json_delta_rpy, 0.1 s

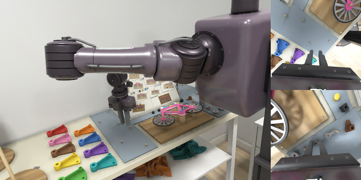R 408 -225 828, 0 0 -100, 84 -55 0, 20. L 390 280 930, 0 0 -100, -89 -45 0, 19. Base. Camera -305 587 1376, 81 -44 -37, -52 -84 -13

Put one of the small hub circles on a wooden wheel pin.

{"right": {"position": {"x": 1.0, "y": 0.2, "z": 2.3}, "grip": 0.00}}
